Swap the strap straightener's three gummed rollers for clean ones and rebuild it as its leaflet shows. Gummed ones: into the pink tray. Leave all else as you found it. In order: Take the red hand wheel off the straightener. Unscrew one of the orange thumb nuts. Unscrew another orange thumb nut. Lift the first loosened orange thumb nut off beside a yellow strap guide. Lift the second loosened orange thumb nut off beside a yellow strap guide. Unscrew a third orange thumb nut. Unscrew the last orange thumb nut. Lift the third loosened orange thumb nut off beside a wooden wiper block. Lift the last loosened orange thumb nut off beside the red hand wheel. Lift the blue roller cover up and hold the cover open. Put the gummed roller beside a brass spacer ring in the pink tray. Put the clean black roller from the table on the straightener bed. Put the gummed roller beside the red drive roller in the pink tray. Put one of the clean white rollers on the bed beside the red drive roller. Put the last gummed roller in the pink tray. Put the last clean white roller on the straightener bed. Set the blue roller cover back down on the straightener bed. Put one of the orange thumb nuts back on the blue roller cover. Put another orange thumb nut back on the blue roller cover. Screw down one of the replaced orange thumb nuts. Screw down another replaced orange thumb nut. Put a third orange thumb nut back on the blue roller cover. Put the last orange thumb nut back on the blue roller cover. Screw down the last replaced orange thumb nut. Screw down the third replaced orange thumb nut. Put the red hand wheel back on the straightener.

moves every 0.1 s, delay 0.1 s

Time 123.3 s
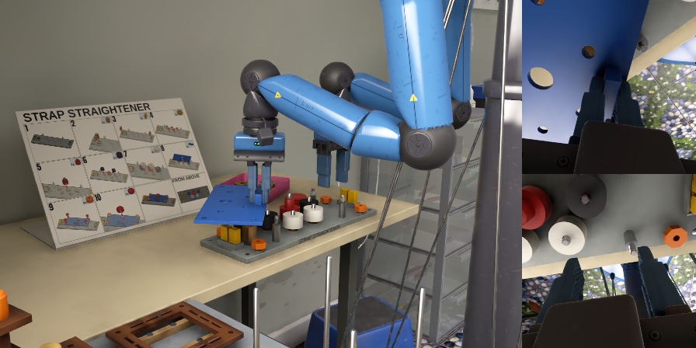C513 R542578560500600499570501571056e615539587 L500575516499600499599501488013e566538476

R541501532 L538499537501526500500
R534502527 L537499537501525500500
R525504520 L536500536501525500500
R513504511 L530502530500522499500
L521505522500517499500
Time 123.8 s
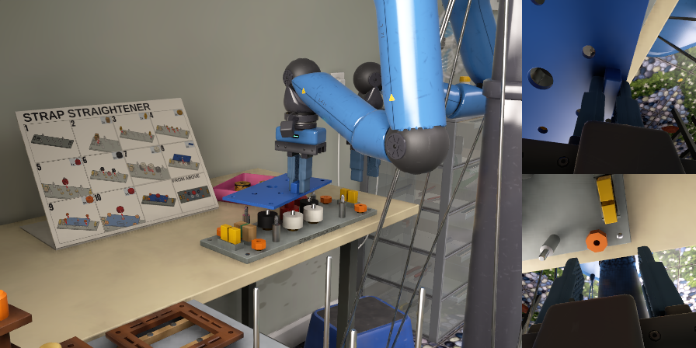C513 R562579576500600499570501571056e640530588 L521575536499600500582501442013e559538468

L511504512501509500500
L503501504501503500500
hold
hold
L500503500
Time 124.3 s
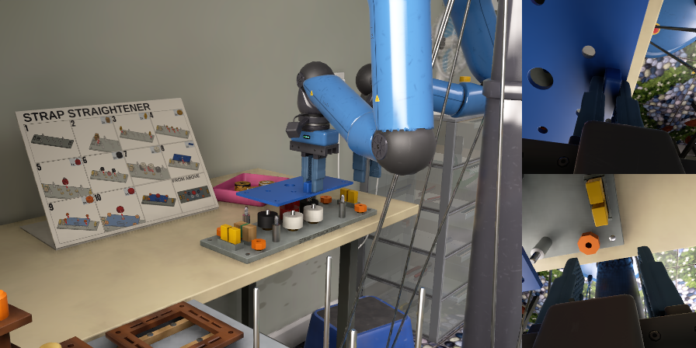C513 R563579576500600500570500571056e641530587 L527577541500600500571500430013e555538470

L500507500
L500508500
L500508500
L500508500
L500509500
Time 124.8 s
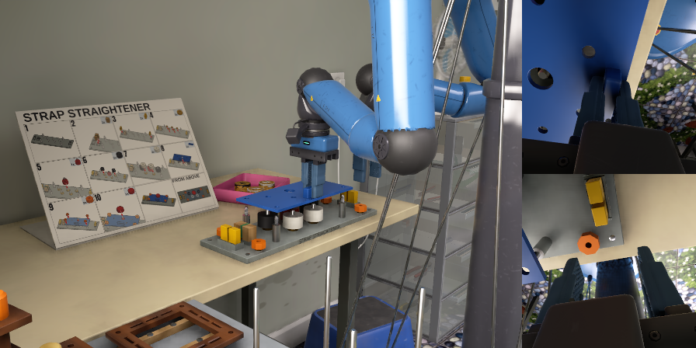C513 R563579576500600500570500571056e641530587 L527581541500600500571500430013e556538469

L500509500
L500509500
L500508500
L500507500
L500505500501500500500
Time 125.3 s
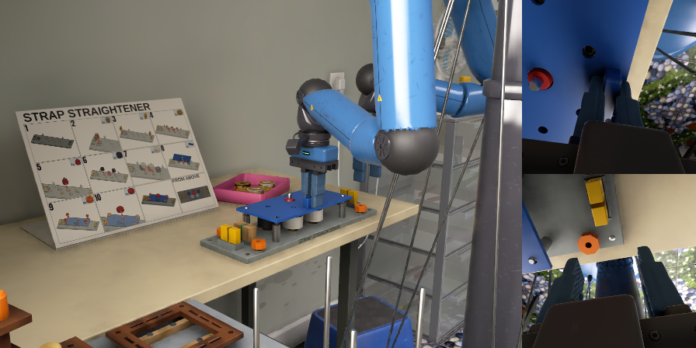C513 R563579576500600500570500571056e641530587 L527586541500600500571500430013e556538468

L500503500
L500501500
hold
hold
L500500500500500500529
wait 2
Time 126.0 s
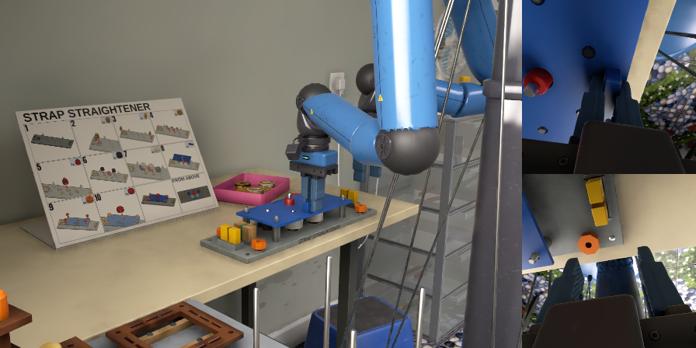C513 R563579576500600500570500571056e641530587 L527588541500600500571500430013e556538468

hold
hold
hold
hold
hold
R496500495 L500494500
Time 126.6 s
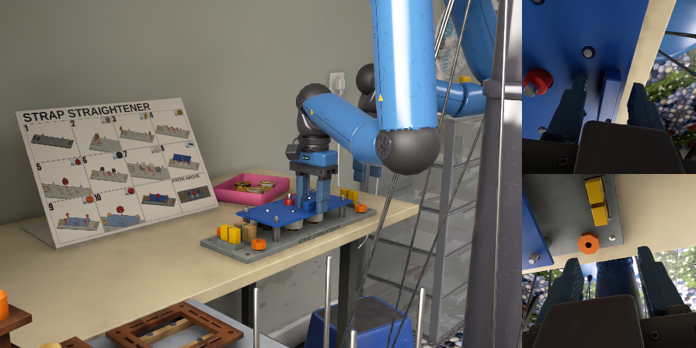C513 R563579576500600500570500571056e641530587 L527588541500600500571500430042e556538468

R489501486 L500483500
R487508484 L492477498500491500500
R492519490 L479478494500476500500
R497520497 L467485490500466500500
R499510499 L460493488500464500500
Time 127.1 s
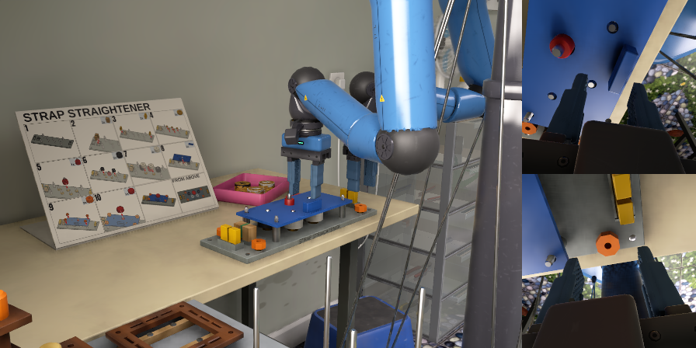C513 R558585571500600500570500571056e635532591 L520579540500600501586500449042e557538470

R500502500500500501500 L456498487499464500500
R500499500 L455500487499465500500
L454500487500465500500
L454501487500466500500
L455504487499464500500
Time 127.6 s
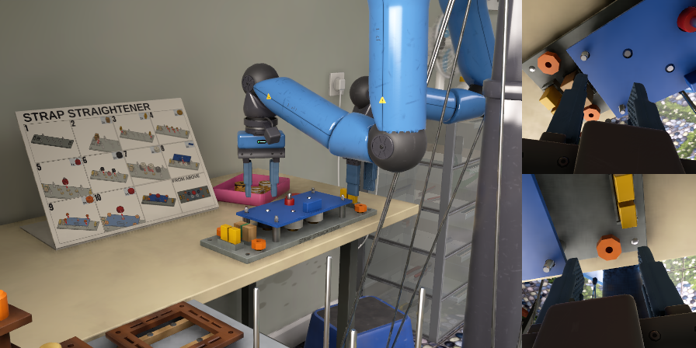C513 R558586571499600500570500571056e636532591 L496578533501600501599499513042e555540481

L457510487499461501500
L467516490499464501500
L481520495499471500500
L492516498500481501500
L498507499500492501500
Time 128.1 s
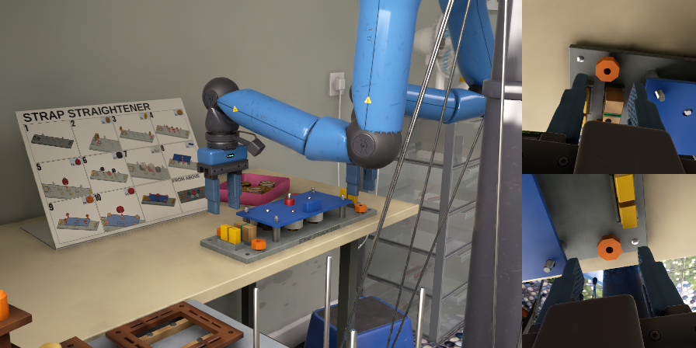C513 R558586571499600500570500571056e636532591 L479585528501600500573499569042e547540488

hold
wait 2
R500500500
R500501500500500500486 L500501500500501500500
R500508500 L500508501500503500500
R501516500 L501516501500505500500
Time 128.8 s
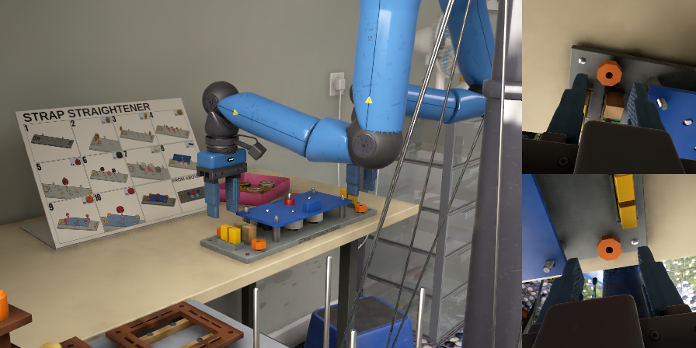C513 R558586571499600500570500571056e636532591 L479586528500600500570500571042e547540488

R501521500 L501521500500504500500
R500521500500499500500 L500522500
R499518500 L500518500
R500513500 L500512500
R500506500 L500506500
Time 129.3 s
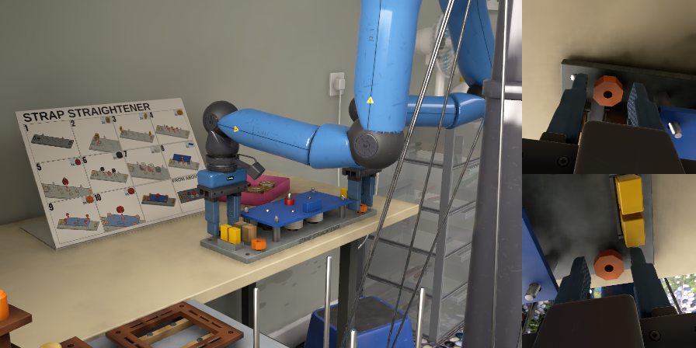C513 R558597571500600500570500572042e635532591 L479597528500600500574500567042e548540487

hold
hold
R500501500500500500460 L500501500500500500460
R500501500500500500460 L500501500500500500460
R500501500500500500460 L501501500500500500460
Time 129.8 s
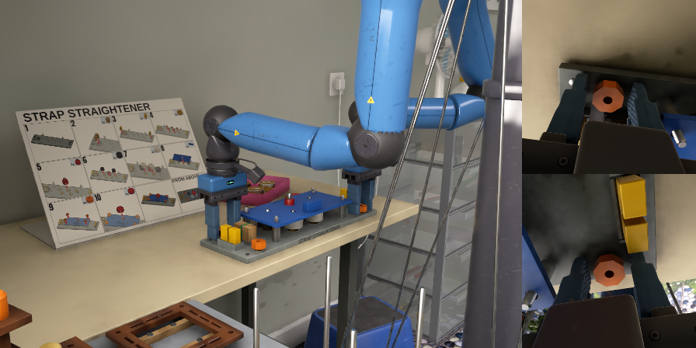C513 R558598571500600501570499572041e635532591 L479598528500600500574500567041e548540487

R499501499499500501466 L500500500500500500466
hold
hold
R500496499 L500496500
R500489500 L500489500
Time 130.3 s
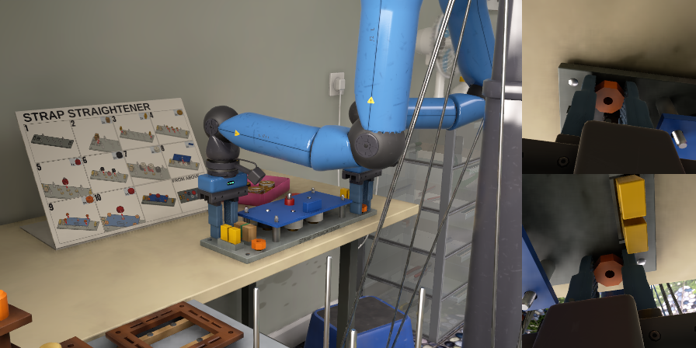C513 R558598571500600500570500572027e636532591 L479598528500600500574500567027e548540487

R500481500 L500480499
R500473500 L501473499
R500473500500488499500 L501473500500489500500
R500480500500467499500 L501478501500468500500
R499487499500452500500 L501484502500454500500
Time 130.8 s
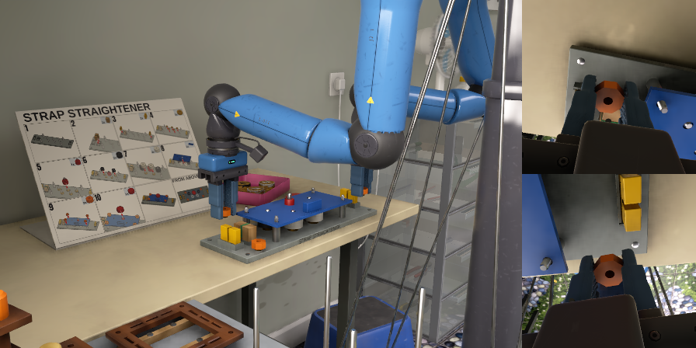C513 R558586571500600500559500581027e636532591 L480586528499600500564500577027e547540487

R498489498500448500500 L502487502500451499500
R497490498500447500500 L504489503500450499500
R497491498500447500500 L505490504500450500500
R496492497501447500500 L506491505500450500500
R495493496501446500500 L508494506500450500500
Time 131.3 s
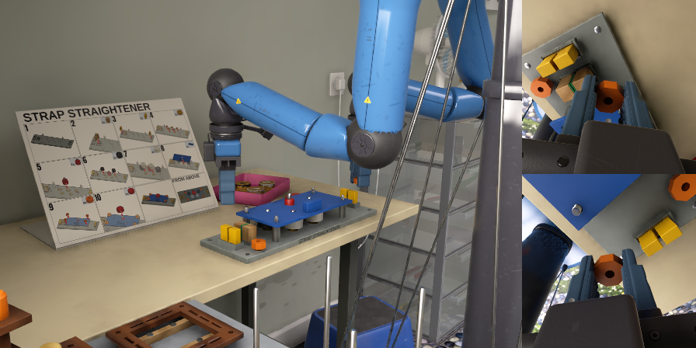C513 R557581570500600500464500593027e634533590 L481580530500600500476500597027e547540488

R494494495500447500500 L510496508500450500500
R493495494500447500500 L511498509500450500500
R492497494500447500500 L512500509501450500500
R491498493500447500500 L512502508501450500500
R490499493500447500500 L510503507500450500500
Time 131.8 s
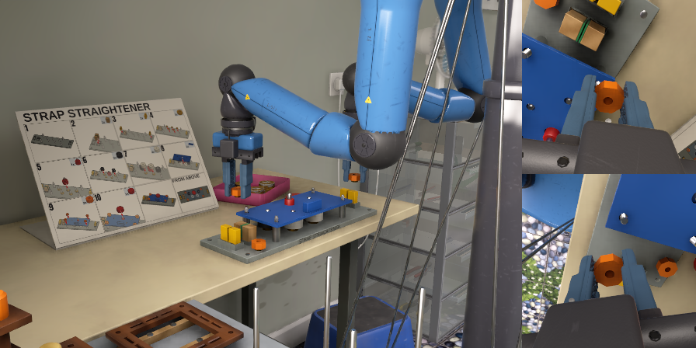C513 R553578567500600500402500519027e629535590 L487578534500600500407500536027e548540487

R490501493500447500500 L508505507500449500500
R491502493500447500500 L507508505500450500500
R492502493500447500500 L505510504501451500500
R493504494500447500500 L502509502501463500500
R494505495500446500500 L501504500500482500500
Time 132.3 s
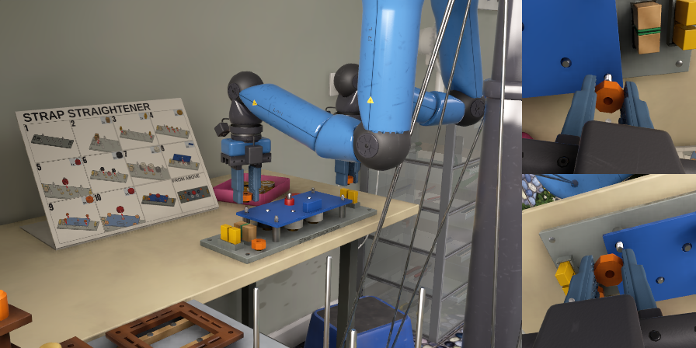C513 R548579563500600500432500427027e622537589 L491582537500600500415500447027e550540486

R495507496500446500500
R497509498499447500500
R498507499499459500500
R500503500500480501500
hold
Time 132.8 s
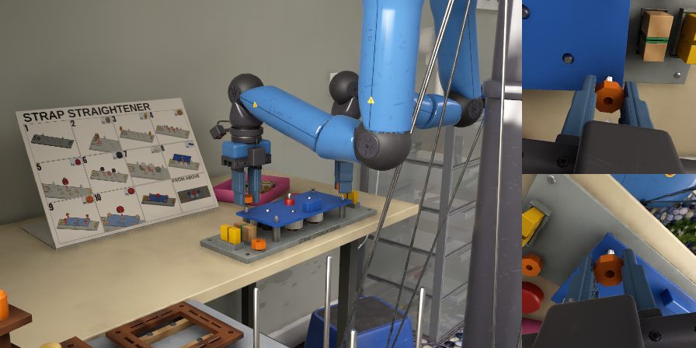C513 R546583562500600500513500401027e620538589 L491583537500600500420500440027e550540485

R500500500500500500500
hold
R500502500 L500502500
R501505500 L500505500
R501507500 L501507500
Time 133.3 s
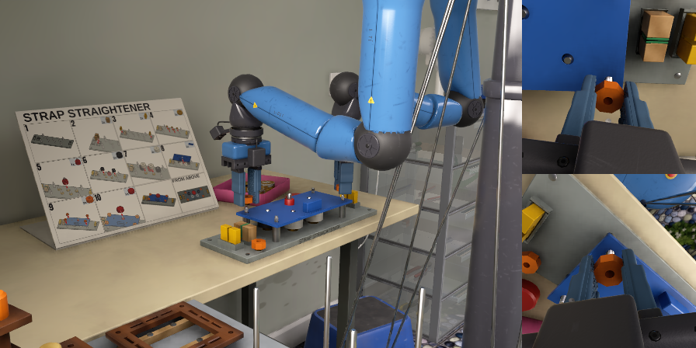C513 R546584562500600500514500401027e620538589 L491584537500600500420500440027e550540485

R500507500 L501507500
R500506500 L500506500
R500506500 L500505500
R500504500500513500500 L500504500500512500500
R500502500500535500500 L500502500500535500500
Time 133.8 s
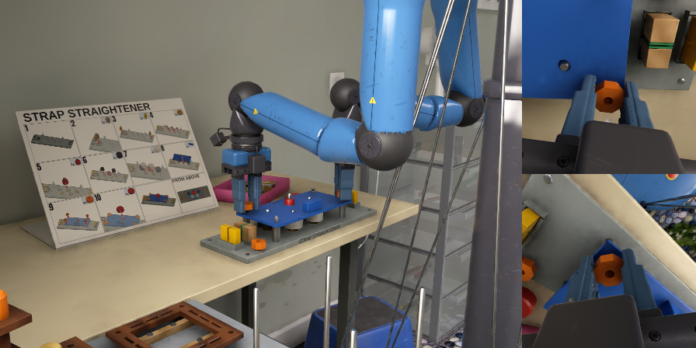C513 R546587562500600500512500401027e621537589 L491587537500600500418500442027e551540485

R499502500500550500500 L500501500500551500500
R499502501500555500500 L500501500500555500500
R499502501500556500500 L500501501500555500500
R499502501500556500500 L501501501500556500500
R499502501500556500500 L501501501500556500500
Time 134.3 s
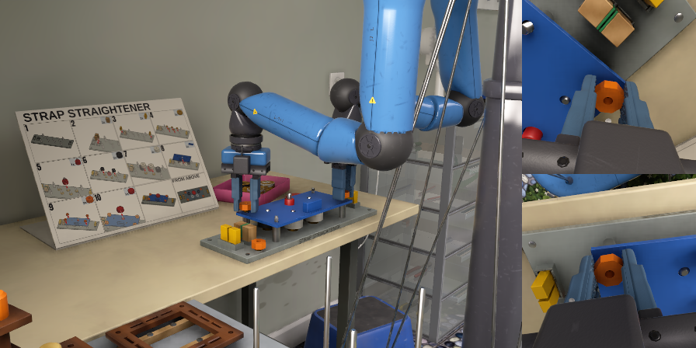C513 R546587561500600500426500432027e621537589 L491587537500600500405500532027e550540485

R500502501500556500500 L501501501500556500500
R500502501500555500500 L501501500500556500500
R500502501500556500500 L501501500500556500500
R500502501500556500500 L501502500500556500500
R500502501500556500500 L501502500500556500500
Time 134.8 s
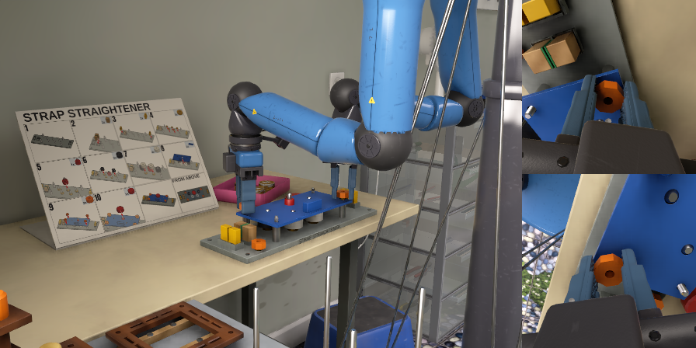C513 R546587561500600500405500530027e621537589 L491587537500600500481500598027e550540485

R500502501500556500500 L502502500500556500500
R500502501500556500500 L502502500500556500500
R500502501500556500500 L502502500500556500500
R500502501500556500500 L502501500500556500500
R500502501500556500500 L501501499500556500500
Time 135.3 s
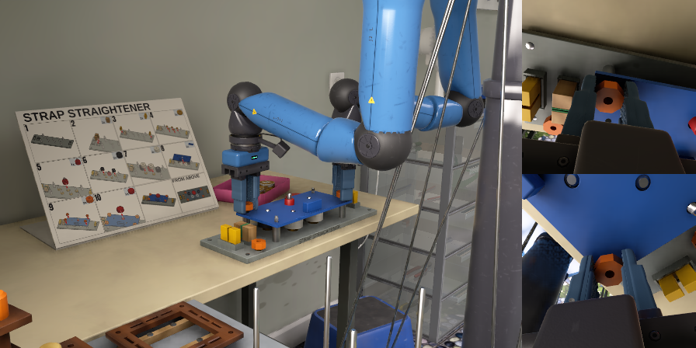C513 R546587562500600500479500598027e620537589 L491587537500600500576500565027e550540485

R500502501500556500500 L501501499500556501500
R500502501500556500500 L501501499500556501500
R501502501500556500500 L501501499500556500500
R501502501500556500500 L501501499500555501500
R501502501500556500500 L501501499500555501500
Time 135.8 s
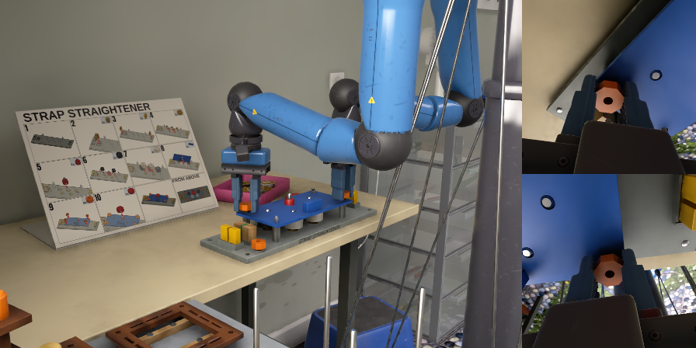C513 R546587562500600500575500567027e620537589 L491587538500600500594500466027e550540485

R500502500500556500500 L501501499500556500500
R500502500500556500500 L500501499500556500500
R500502500500556500500 L500501499500556501500
R500502500500556500500 L500502499500556501500
R500502500500555500500 L500501499500555500500
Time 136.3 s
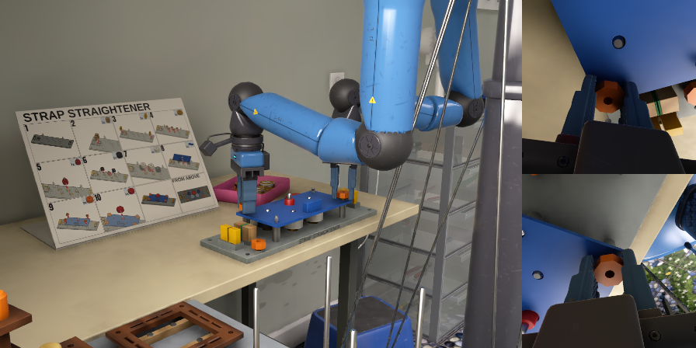C513 R546587562500600500595500468027e620537589 L491587537500600500517500401027e550540485

R500502500500556500500 L500501500500555500500
R500502500500544500500 L500501500500543500500
R500502500500521500500 L500501500500521500500
hold
L500501500500501500500
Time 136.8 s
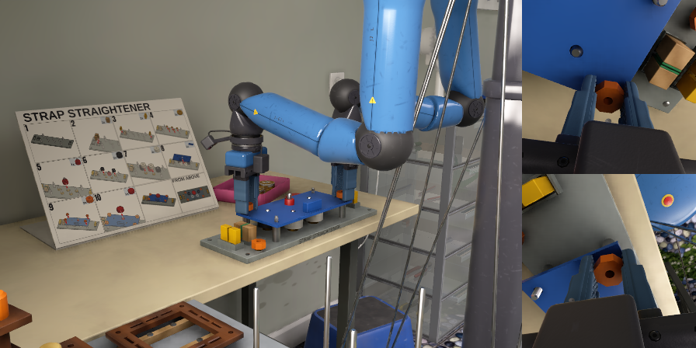C513 R546587562500600500552500414027e621537589 L491587537500600500449500414027e550540485

hold
hold
R500500500
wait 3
R500500500500500500512 L500501500500500500512
hold
hold
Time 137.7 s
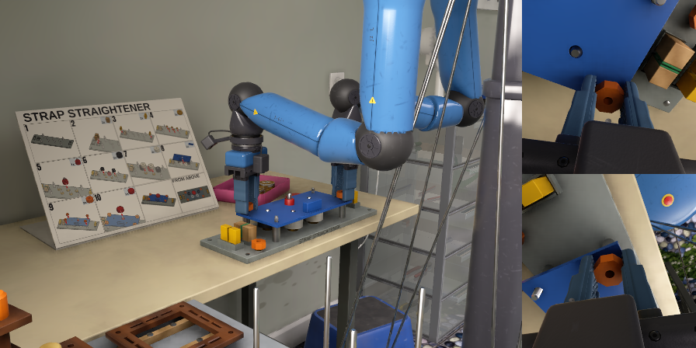C513 R546587562500600500552500414027e621537589 L491587537500600500448500414028e551540485

hold
hold
hold
R500500500500491500500 L500500500500491500500
R499500500500470500500 L500499501500469500500
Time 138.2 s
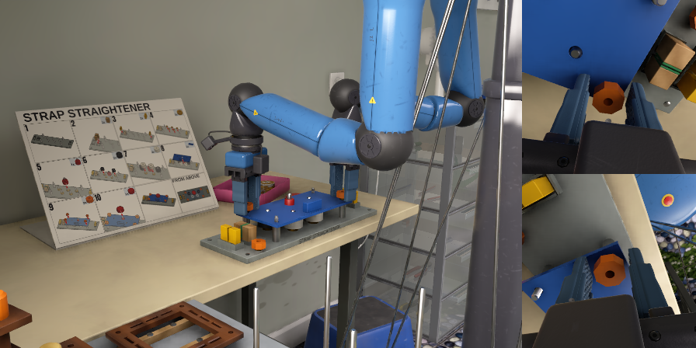C513 R546587562500600500553500415039e621537589 L491588537500600500450500413039e551540485

R499500500500452500500 L500498501500451500500
R500500500500445500500 L500499500500445500500
R500500500500444500500 L500500500500444500500
R500500500500444500500 L500500500500444500500
R500500500500443500500 L500500500500444500500
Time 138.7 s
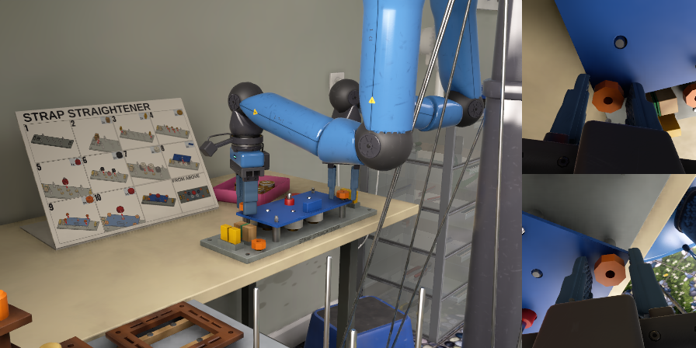C513 R546587562500600500600500492039e620537589 L491587537500600500540500408039e550540485

R500500500500444500500 L500500500500444500500
R500500500500444500500 L500500500500443500500
R500500500500444500500 L500500500500443500500
R500500500500444500500 L500500500500444500500
R500500500500443500500 L500500500500444500500
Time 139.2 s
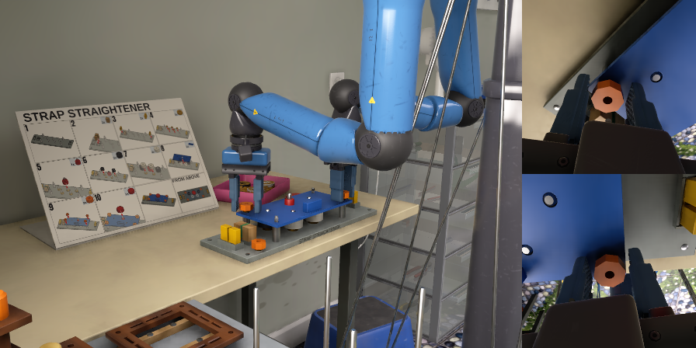C513 R546587562500600500555500584039e620537589 L491587537500600500600500492039e550540485

R500500500500444500500 L500500500500444500500
R500500500500444500500 L500500500500444500500
R500500500500444500500 L500499500500444500500
R501499500500444500500 L500499500500444500500
R501499500500444500500 L500500500501444500500
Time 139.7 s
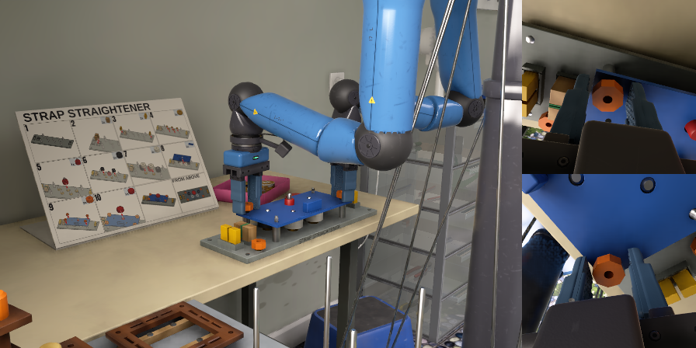C513 R546587562500600500453500588039e621537589 L491587537500600500555500583039e550540485

R500500500500444500500 L500500500501444500500
R500500500500444500500 L500500500500444500500
R500500500500444500500 L500500500500444500500
R500500500500444500500 L500500500500444500500
R500500500500444500500 L500500500500444500500
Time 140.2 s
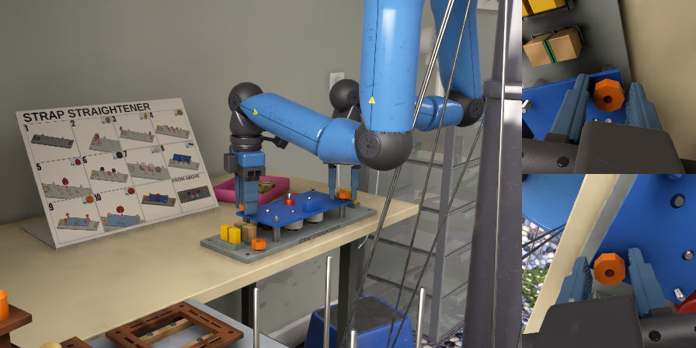C513 R546587562500600500400500501039e621537589 L491587537500600500453500588039e550540485

R500500500500452500500 L500500500500453500500
R500500500500474500500 L501500500500474500500
hold
hold
R500499500500500501461 L500499500501500500461
